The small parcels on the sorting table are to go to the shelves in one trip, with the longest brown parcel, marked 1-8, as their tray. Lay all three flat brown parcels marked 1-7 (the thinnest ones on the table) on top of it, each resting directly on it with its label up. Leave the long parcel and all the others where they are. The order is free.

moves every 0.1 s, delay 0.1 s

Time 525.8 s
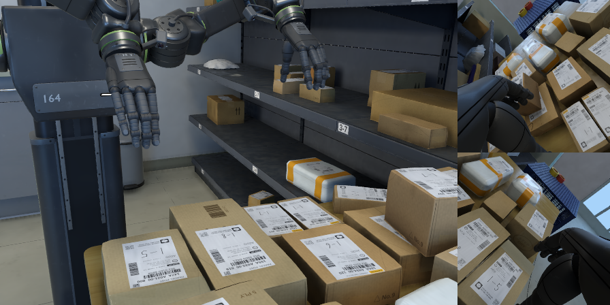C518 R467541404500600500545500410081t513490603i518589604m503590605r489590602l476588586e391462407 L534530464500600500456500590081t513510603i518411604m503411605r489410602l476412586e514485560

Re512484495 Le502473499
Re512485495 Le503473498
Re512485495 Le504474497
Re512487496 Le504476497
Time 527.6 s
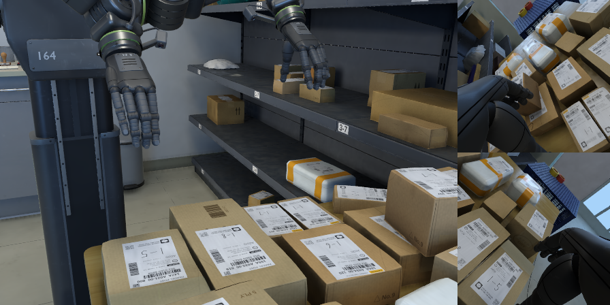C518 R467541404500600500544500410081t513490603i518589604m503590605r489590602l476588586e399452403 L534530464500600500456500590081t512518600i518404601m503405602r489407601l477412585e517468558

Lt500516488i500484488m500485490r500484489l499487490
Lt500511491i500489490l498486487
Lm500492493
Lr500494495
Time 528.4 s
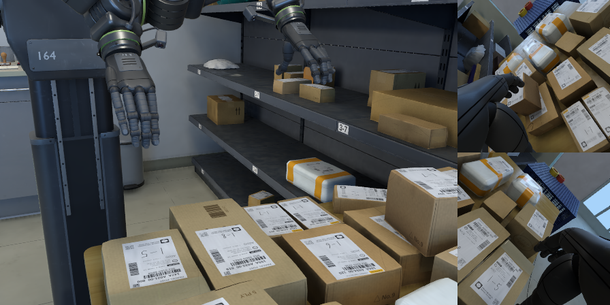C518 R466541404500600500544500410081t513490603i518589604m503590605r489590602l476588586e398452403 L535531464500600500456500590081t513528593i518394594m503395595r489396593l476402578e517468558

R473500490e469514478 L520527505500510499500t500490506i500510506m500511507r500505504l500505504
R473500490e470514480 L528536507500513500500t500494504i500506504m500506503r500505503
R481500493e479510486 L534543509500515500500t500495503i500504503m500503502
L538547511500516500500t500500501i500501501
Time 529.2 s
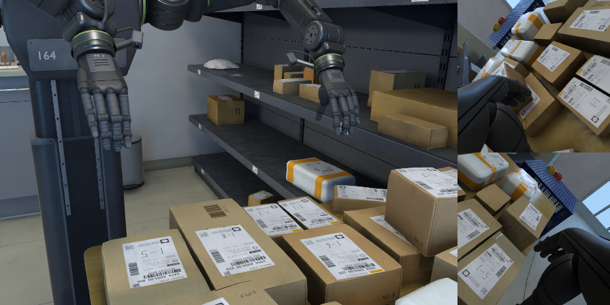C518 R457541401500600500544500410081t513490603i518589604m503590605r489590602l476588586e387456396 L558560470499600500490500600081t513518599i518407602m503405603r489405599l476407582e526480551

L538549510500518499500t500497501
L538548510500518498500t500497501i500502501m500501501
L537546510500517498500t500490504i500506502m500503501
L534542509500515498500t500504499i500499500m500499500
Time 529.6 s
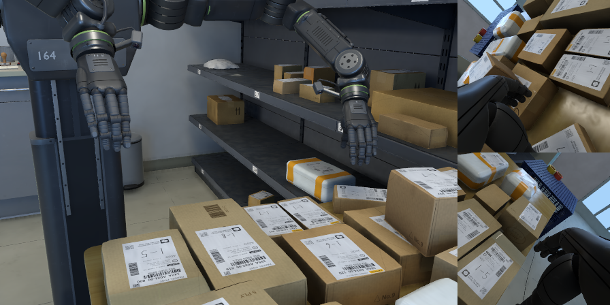C518 R457541400500600500544500410081t513490603i518589604m503590605r489590602l476588586e387456396 L571577472499600500510500599081t513513601i517411603m503407603r489405599l476407582e532492542

L527534507500513499500t500502499
L519524505500509499500t500502499
L510513504
L503505502500502499500
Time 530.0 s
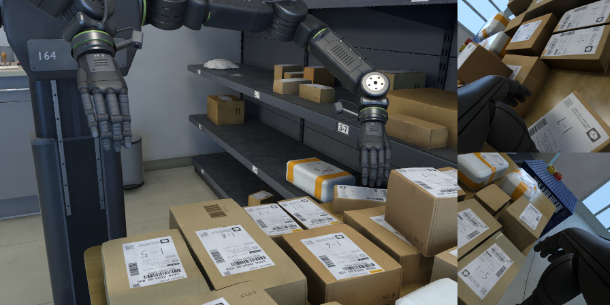C518 R457541400500600500544500410081t513490603i518589604m503590605r489590602l476588586e387456396 L578585474500600500520500598081t513515600i518406602m503405603r489405599l476407582e535500533

hold
hold
hold
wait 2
R498499501
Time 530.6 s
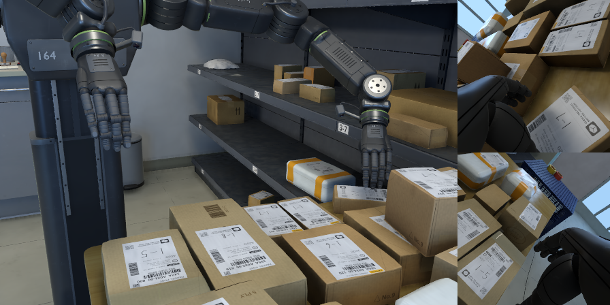C518 R457541400500600500544500410081t513490603i518589604m503590605r489590602l476588586e387456396 L578585474500600500520500598081t513515600i518406602m503405603r489405599l476407582e535500532

R497499501 L498498501
hold
R498499500 L498498501
hold
hold
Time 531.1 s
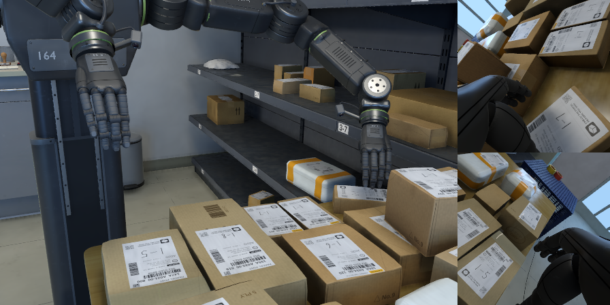C518 R457541400500600500544500410081t513490603i518589604m503590605r489590602l476588586e387456396 L578585474500600500520500598081t513515600i518406602m503405603r489405599l476407582e535500533

hold
L499508500
L500517500500499500500
L500526500
L500529500
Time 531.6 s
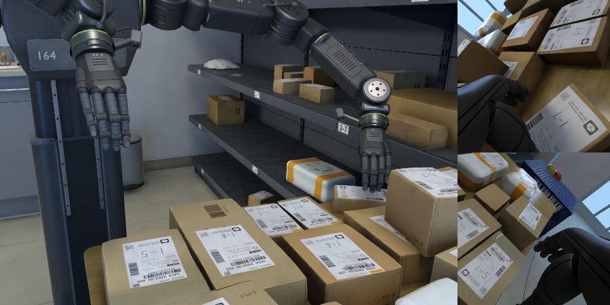C518 R457541400500600500544500410081t513490603i518589604m503590605r489590602l476588586e387456396 L578589474500600500520500598081t513515600i518406602m503405603r489405599l476407582e536503530

L499526500
L498521500
L498512501
hold
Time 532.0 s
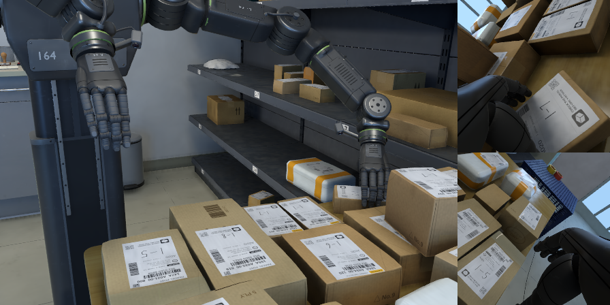C518 R457541400500600500544500410081t513490603i518589604m503590605r489590602l476588586e387456396 L578597474500600500519500598081t513515600i518406602m503405603r489405599l476407582e536508526

hold
Lt500498501i500504502m500503502r500503502l500503502
Lt500493504i500509504m500509503r500509503l500507505
Lt500490504i500513503m500513502r500512502l501509506
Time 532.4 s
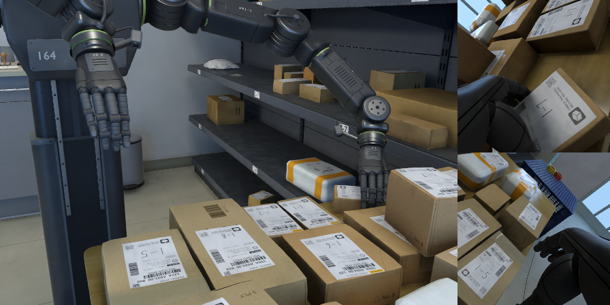C518 R457541400500600500544500410081t513490603i518589604m503590605r489590602l476588586e387456396 L578598474500600500519500598081t513513602i518410604m503409604r489408601l476410584e536508526

Lt500490503i500506502m500512501r500511501l501509505
Lt500501500i500496499m500512500r500511500l501507504
Lt500498501i500503501m500499500r500501500
Lt500489503i500509502m500499500r500501500l500501501
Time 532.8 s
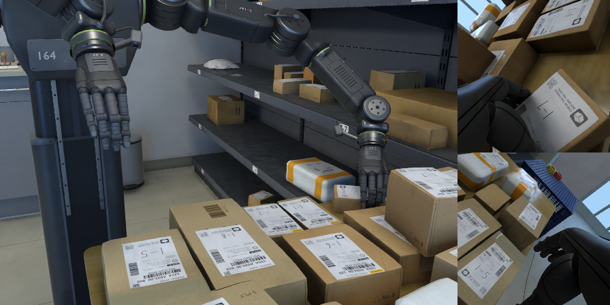C518 R457541400500600500544500410081t513490603i518589604m503590605r489590602l476588586e387456396 L578598474500600500520500598081t513514602i518414605m503417605r489418602l477420590e536508526

Lt499478504i500513502m501500500r500501500
Lt499477504m500504500
Lt499480503l500499499
Lt499483503m500505500r501504501
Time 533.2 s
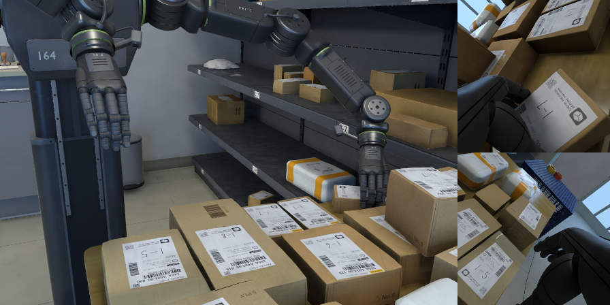C518 R457541400500600500544500410081t513490603i518589604m503590605r489590602l476588586e387456396 L578598474500600500519500598079t513508604i518416605m503417605r489417602l477418589e536508526

Ll500498499
Ll500496498
Ll500493496
hold
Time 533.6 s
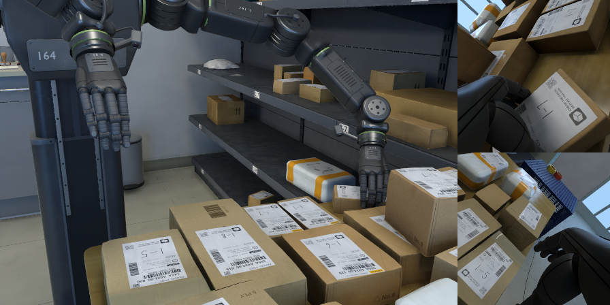C518 R457541400500600500544500410081t513490603i518589604m503590605r489590602l476588586e387456396 L578598474500600500520500598079t513509604i518416605m504417605r490417602l477414586e536508526

L499495500
L498487500
L496473498
L493457495500499500500
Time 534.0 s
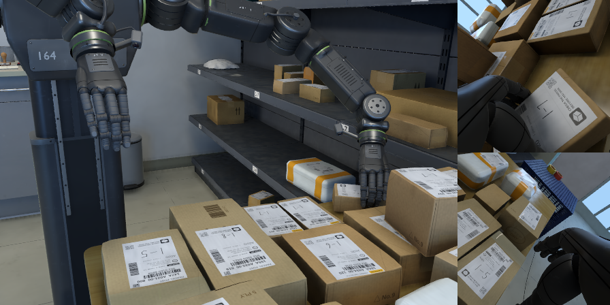C518 R457541400500600500544500410081t513490603i518589604m503590605r489590602l476588586e387456396 L578595474500600500520500598080t513509604i518416605m504417605r490417602l477410584e536506528

L485447488500497500500
L475444479500495500500
L465451469500493500500
L457463461499491500500
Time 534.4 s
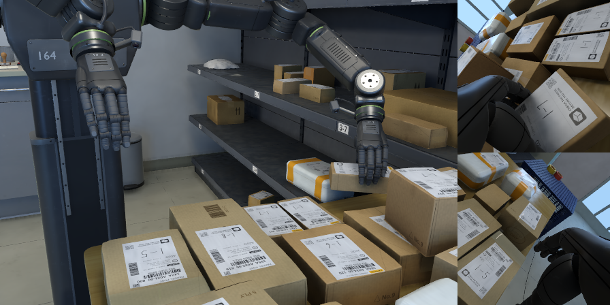C518 R457541400500600500544500410081t513490603i518589604m503590605r489590602l476588586e387456396 L571578468500600501515499599080t513509604i518416605m504417605r490417602l477410584e534496537

L451475456499490500500
L448484453499490500500
L446490452499490501500
L445492451499489501500
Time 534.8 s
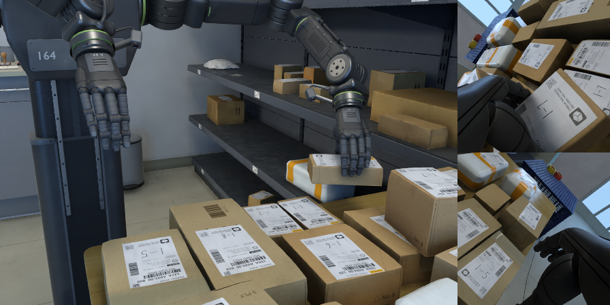C518 R457541400500600500544500410081t513490603i518589604m503590605r489590602l476588586e387456396 L553571451500600501502499600080t513509604i518416605m504417605r490417602l477410584e534494538

L445493452499489501500
L445492451499489500500
L446492451499489500500
L447492451499489500500
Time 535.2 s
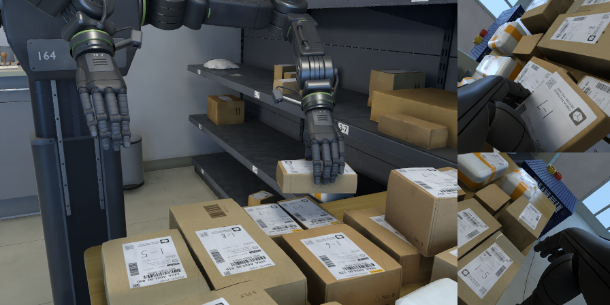C518 R457541400500600500544500410081t513490603i518589604m503590605r489590602l476588586e387456396 L534569435500600500490500600080t513509604i518416605m504417605r490417602l477410584e536499530

L447492452499488500500
L447492452499488500500
L446493452499489500500
L446494452499489500500
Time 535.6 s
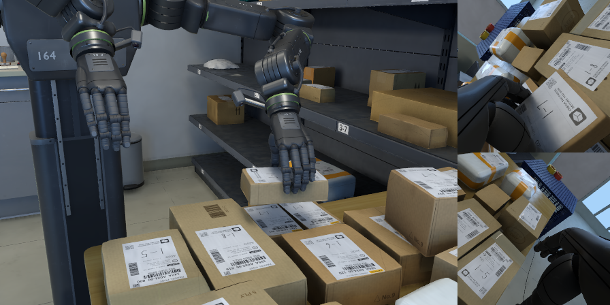C518 R457541400500600500544500410081t513490603i518589604m503590605r489590602l476588586e387456396 L519567422500600500479500598080t513509604i518416605m504417605r490417602l477410584e537509515

L447497454500490500500
L451501457500490499500e487526436
L460507465500492499500
L472512476
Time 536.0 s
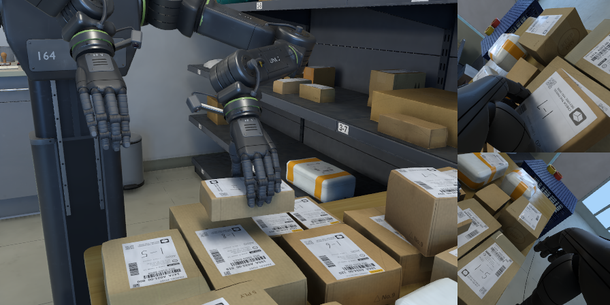C518 R457541400500600500544500410081t513490603i518589604m503590605r489590602l476588586e387456396 L503568407500600500468500595080t513509604i518416605m504417605r490417602l477410584e533518495

L483513487499497500500
hold
L496503499t499484503i500509502r500503501
hold
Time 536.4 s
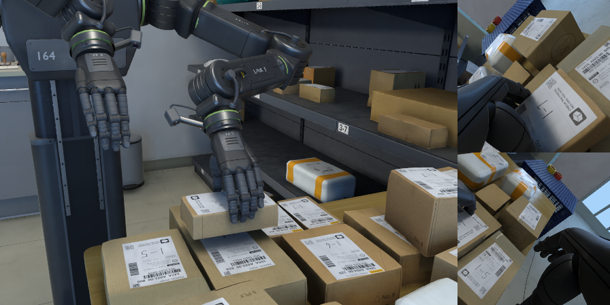C518 R457541400500600500544500410081t513490603i518589604m503590605r489590602l476588586e387456396 L499571404500600500465500594080t512509604i518416605m504417605r490417602l477410584e531521490

hold
hold
L499504501
L499509501
L499513501501500500500
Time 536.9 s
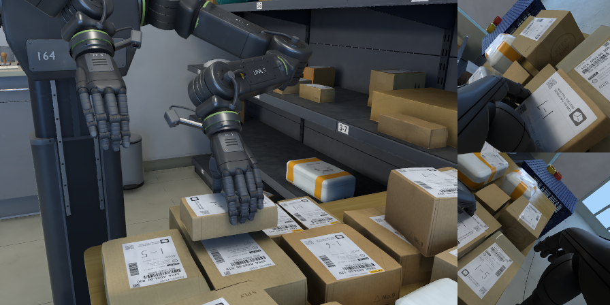C518 R457541400500600500544500410081t513490603i518589604m503590605r489590602l476588586e387456396 L499573404500600500465500594080t512509604i518416605m504417605r490417602l477410584e531522490

L498513501
L498511501
L499509501t500488502i500507501m500504500r500502500
L499505501t500496501i500502501m500501500r500501500
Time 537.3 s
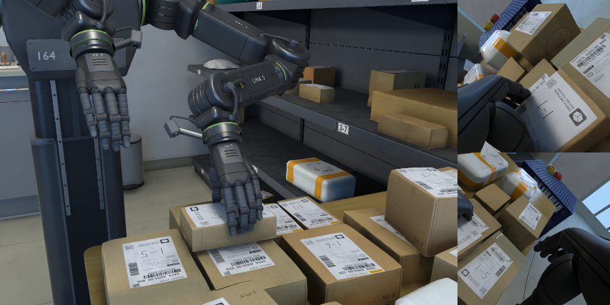C518 R457541400500600500544500410081t513490603i518589604m503590605r489590602l476588586e387456396 L498577404500600501465499594080t512509603i518416605m504417605r490417602l477410584e530524490

L499502501t500501500i500499500m500499500r500499500
Lt500501500i500499500m500498500r500498500l500498499
Lt500501500i500499500m500498500r500498500l500497498
Li500499500m500498500r500497500l500497498
Lt500503499i500496499m500494499r500494499l500497497
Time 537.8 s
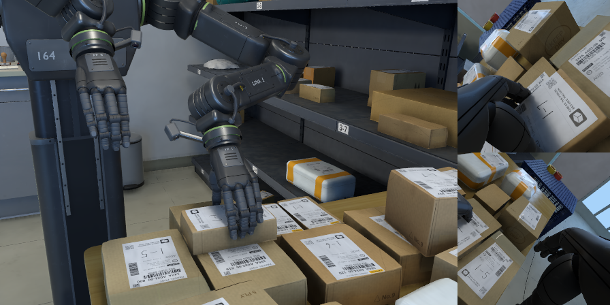C518 R457541400500600500544500410081t513490603i518589604m503590605r489590602l476588586e387456396 L498578404500600501465499594081t512513602i518411604m504414605r489413602l477408583e530524490

Lt500505497i500495497m500493498r500493498
hold
Lt501500499i500496497r500497499l499497498
Lt500497501i500495497m500499500
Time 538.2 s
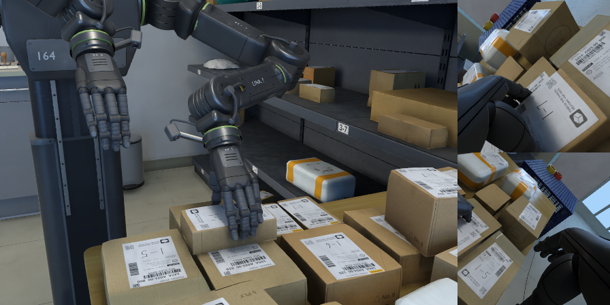C518 R457541400500600500544500410081t513490603i518589604m503590605r489590602l476588586e387456396 L498578404500600501465499594081t512518600i518409603m504407603r489407600l477407582e530524490

Lt500497501i500497498l499499499
Li500499499l500502502
Li500500499l500504503
hold
Li500497498
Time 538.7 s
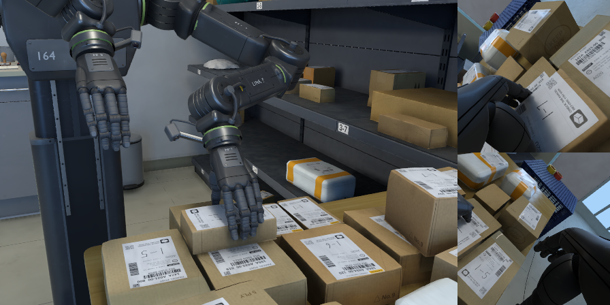C518 R457541400500600500544500410081t513490603i518589604m503590605r489590602l476588586e387456396 L498578404500600501465499594081t512514601i518410604m504407603r489407600l476408583e530524490

Li500496497
hold
Li500496498
L500494501i500497498
L500485502500501500500
L503474506500505500500m500499500r500499499l500499499
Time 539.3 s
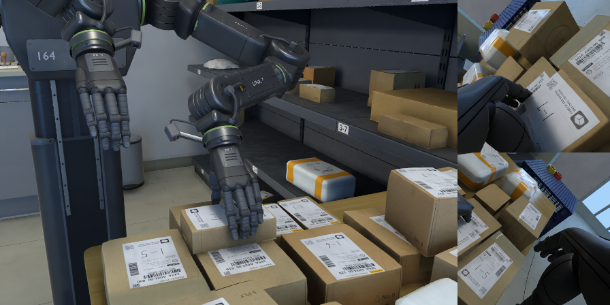C518 R457541400500600500544500410081t513490603i518589604m503590605r489590602l476588586e387456396 L499577404500600501465499594081t512514601i517410604m504407603r489407600l476409584e530523491

L508465514500511499500
L513466523500517500500
L517474529500521500500
L519485532500523500500
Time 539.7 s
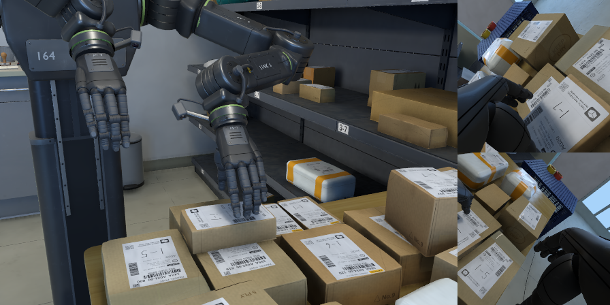C518 R457541400500600500544500410081t513490603i518589604m503590605r489590602l476588586e387456396 L502567409500600500477500597081t512514601i517410604m504406603r489406599l476408583e535516499

L520494532500524500500
L521500532500524500500
L521504532500525500500
L520507532500525500500
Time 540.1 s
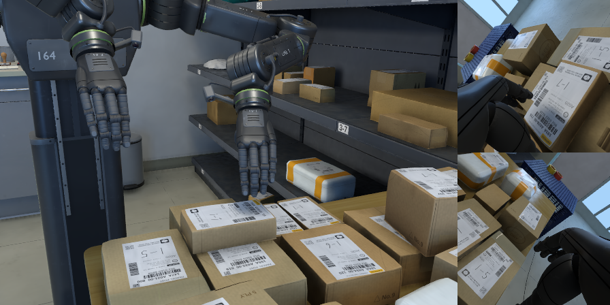C518 R457541400500600500544500410081t513490603i518589604m503590605r489590602l476588586e387456396 L510565420501600500509500600081t512514601i517410604m504406603r489406599l476408583e537508513

L520508532500525500500
L520508532500524500500
L520508532500524500500
L520509532500524500500
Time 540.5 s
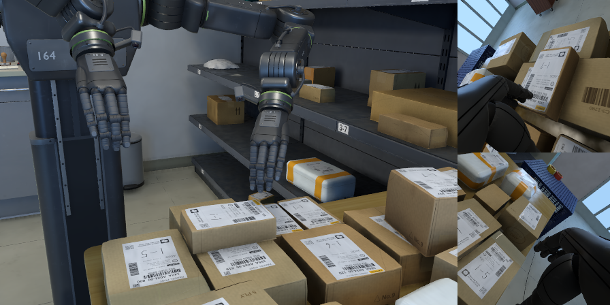C518 R457541400500600500544500410081t513490603i518589604m503590605r489590602l476588586e387456396 L516568430501600500533500595081t512514601i517410604m504406603r489406599l476408583e537503522

L520509532500525500500
L520508532500525500500
L519508532500525500500
L519508533500525500500
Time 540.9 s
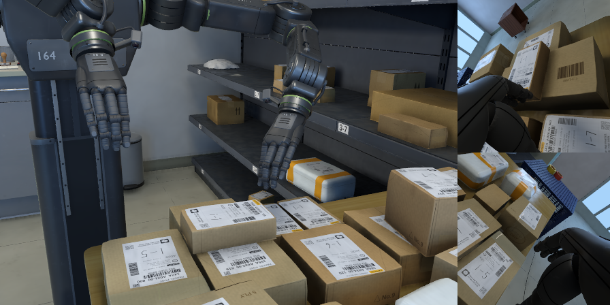C518 R457541400500600500544500410081t513490603i518589604m503590605r489590602l476588586e387456396 L523571440501600500558500582081t512514601i517410604m504406603r489406599l476408583e536501528

L519509532500525500500
L520510532500525500500
L520511532501525500500
L519513532501525500500
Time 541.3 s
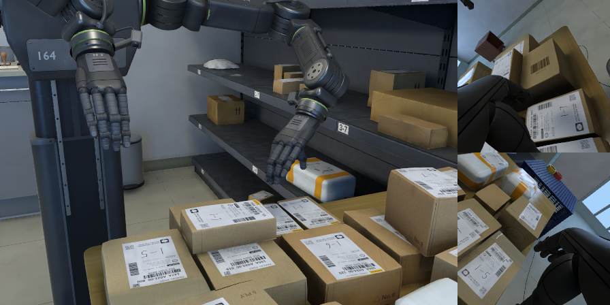C518 R457541400500600500544500410081t513490603i518589604m503590605r489590602l476588586e387456396 L530574450500600499578500562081t512514601i517410604m504406603r489406599l476408583e536501529

L518516531501524500500
L516518527500521500500
L512520521500516499500
L507518513500510499500
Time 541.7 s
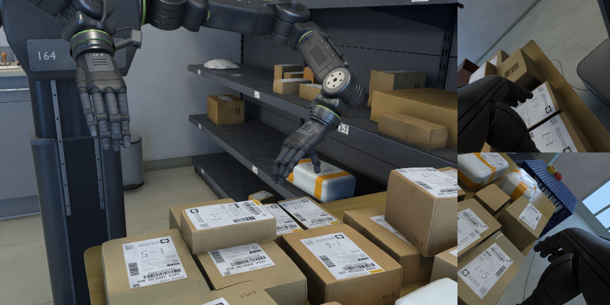C518 R457541400500600500544500410081t513490603i518589604m503590605r489590602l476588586e387456396 L537580460500600499592501540081t512514601i517410604m504406603r489406599l476408583e536503528

L503511507
hold
hold
hold
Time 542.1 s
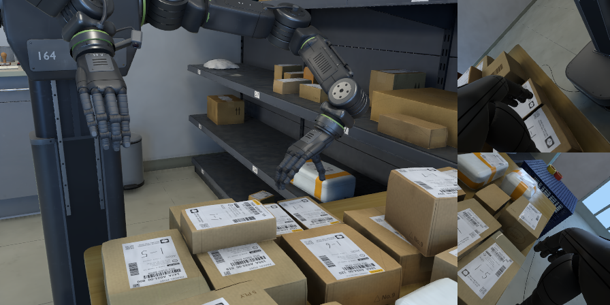C518 R457541400500600500544500410081t513490603i518589604m503590605r489590602l476588586e387456396 L539584462500600500594500534081t512514601i517410604m504406603r489406599l476408583e536504527

L498507500
L498514499501499500500e501505492
L498519499
L498519499
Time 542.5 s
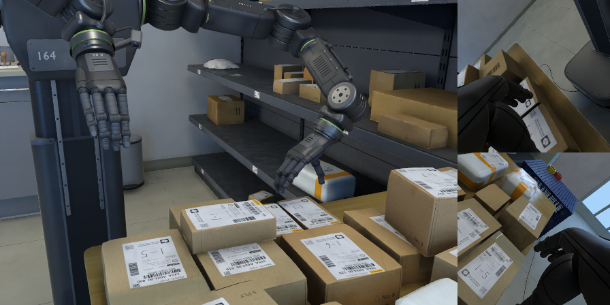C518 R457541400500600500544500410081t513490603i518589604m503590605r489590602l476588586e387456396 L538587462500600500594500535081t512514601i517410604m504406603r489406599l476408583e536506525

L499516500
L499513501
L502507502500502500500
L505503504499505500500
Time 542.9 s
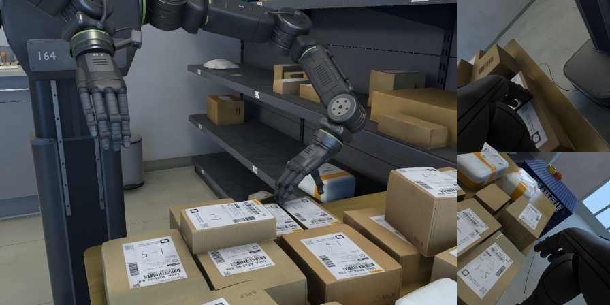C518 R457541400500600500544500410081t513490603i518589604m503590605r489590602l476588586e387456396 L539592462500600500594500534081t512514601i517410604m503405603r489406599l476408583e536508523

L510501506500509500500i500496498m500501500
L515500507500513499500i501496497
L519500508500516499500i501495497
L520499509500517499500i501496496m500502500
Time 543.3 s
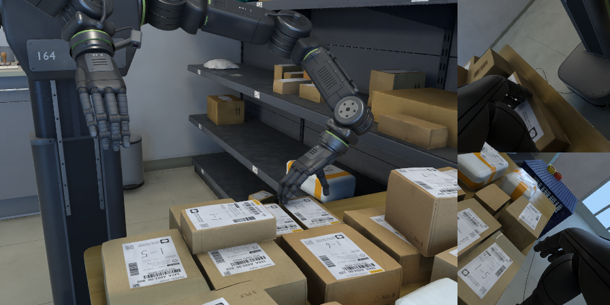C518 R457541400500600500544500410081t513490603i518589604m503590605r489590602l476588586e387456396 L543592464500600500598501522081t512515601i517408603m503404603r489406599l476408583e536509521

L518499509500515499500i501496496
L515498508501512499500m500503501
L509495505501508499500i500500501m500503501
L503492501
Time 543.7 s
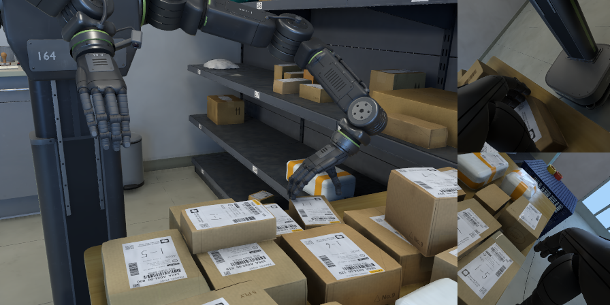C518 R457541400500600500544500410081t513490603i518589604m503590605r489590602l476588586e387456396 L549592467500600500600500506081t512515601i518404600m503406603r489406599l476408583e536511517

L498492492i499502502
L494494483500500500500m500499500
L491496474e501502481
L490496469i500501500e502501476
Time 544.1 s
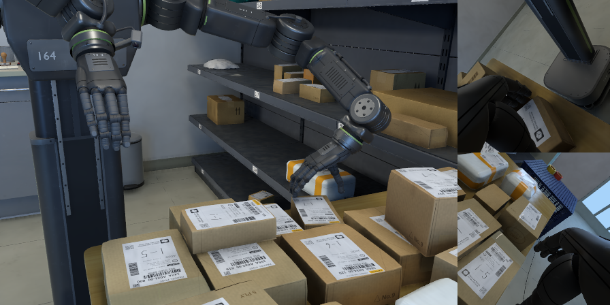C518 R457541400500600500544500410081t513490603i518589604m503590605r489590602l476588586e387456396 L548590462500600500600500506081t512515601i517406602m503407603r489406599l476408583e537511515

L491496471e502499476
L492497477e501500481
L495498487
L497499494
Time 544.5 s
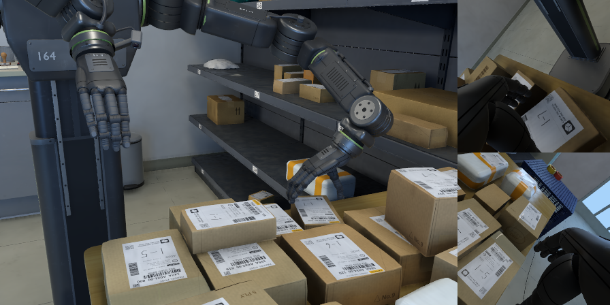C518 R457541400500600500544500410081t513490603i518589604m503590605r489590602l476588586e387456396 L545590454500600501600500506081t512514601i517407602m503406603r489406599l476408583e537511509

hold
hold
hold
L500503498
L500508497499501500500
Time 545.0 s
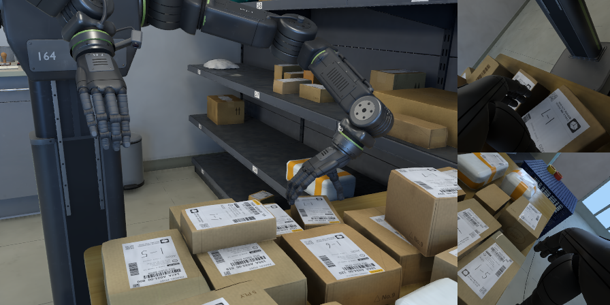C518 R457541400500600500544500410081t513490603i518589604m503590605r489590602l476588586e387456396 L545590453500600500600500506081t512514601i517407602m503406603r489406599l476408583e537511508

L500513496
L500515497
L500514498500501499500
L499511500
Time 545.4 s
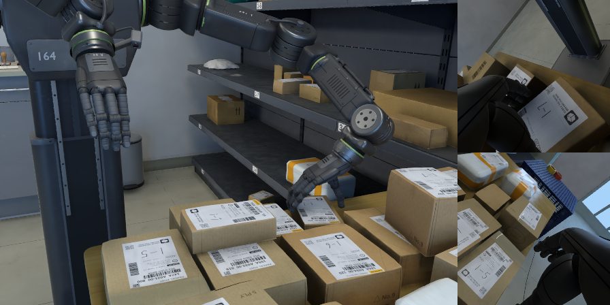C518 R457541400500600500544500410081t513490603i518589604m503590605r489590602l476588586e387456396 L546595452500600500600500505081t512514601i517407602m503406603r489406599l476408583e536514505

L499507501
hold
hold
Lt500498501i500502501m500503501r500501501l500503502
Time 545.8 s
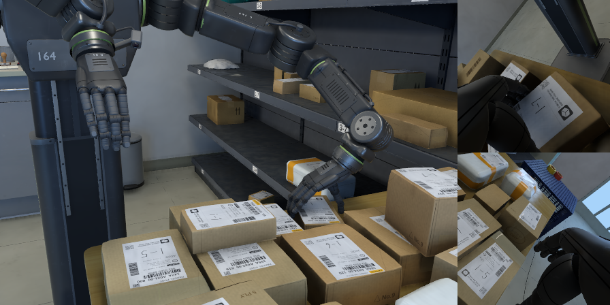C518 R457541400500600500544500410081t513490603i518589604m503590605r489590602l476588586e387456396 L546597452500600500600500504081t512514601i517407602m503407603r489406600l476409583e536515504

Lt500492503i500507503m500509502r500507503l500507505
Lt500489503i500510504m500512502r500511503l500509506
Lt500490502i500505501m500510501r500511501l500508505
Lt500496500i500496498m500501500r500511500l500507503
Lt500499500i500498499m500501500r500501500l500499500
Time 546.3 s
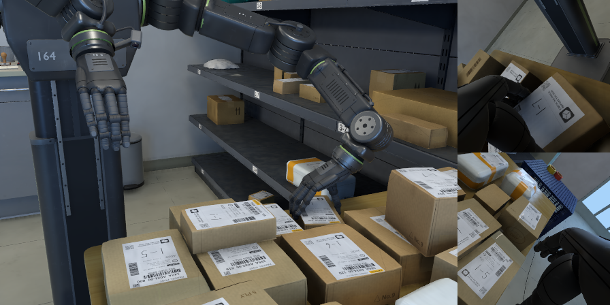C518 R457541400500600500544500410081t513490603i518589604m503590605r489590602l476588586e387456396 L546597452500600500600500504080t513507603i518413604m503415605r489416602l476417588e536515504

Lt500491502i500503501m500503500
Lt500485503i500508503m500505501r500501501l500495497
Lr500504501
Lt500479503i500513503m500514500l500497498
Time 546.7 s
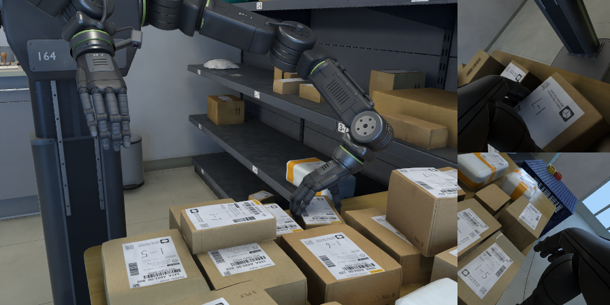C518 R457541400500600500544500410081t513490603i518589604m503590605r489590602l476588586e387456396 L546597452500600500600500505079t513506604i518413604m503415605r489415602l476413586e536515504

Ll500497498
hold
Li500510502
hold
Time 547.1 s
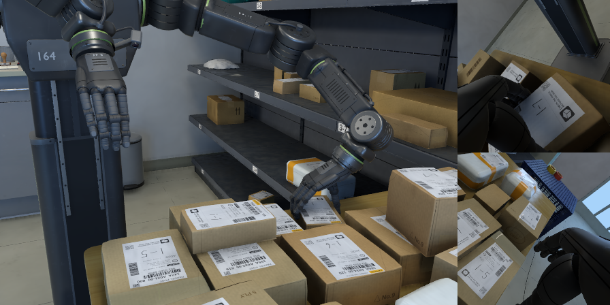C518 R457541400500600500544500410081t513490603i518589604m503590605r489590602l476588586e387456396 L546596452500600500600500505078t513507604i518415605m503417605r489416602l476410584e536515504

hold
L499491500
L499481500e503488505
L499464500e506477510
L498451500500499500500e508469512
L493443499500495500500t498479502m501511500r501503500e507468519
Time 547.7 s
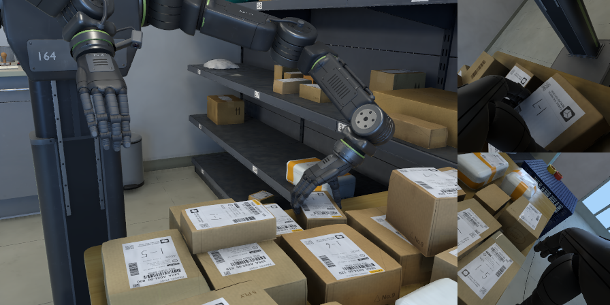C518 R457541400500600500544500410081t513490603i518589604m503590605r489590602l476588586e387456396 L546587452501600500600499505078t514507604i518415605m503417605r489416602l476410584e537509507

L488444496500490501500e504472523
L481455494500484501500
L477469491500480501500
L474481490500478500500
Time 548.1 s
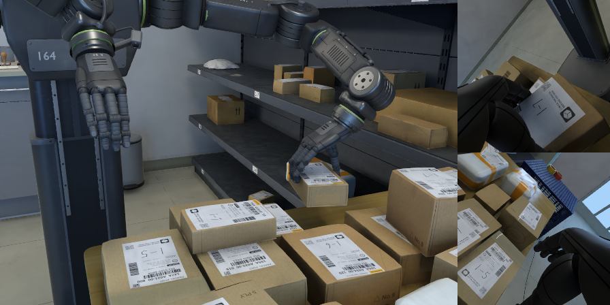C518 R457541400500600500544500410081t513490603i518589604m503590605r489590602l476588586e387456396 L542573450500600500599500516078t513506604i518415605m503417605r490416602l476410584e539501515

L474487490500477500500
L473489490499476500500
L474490490499476500500
L473490490499476500500
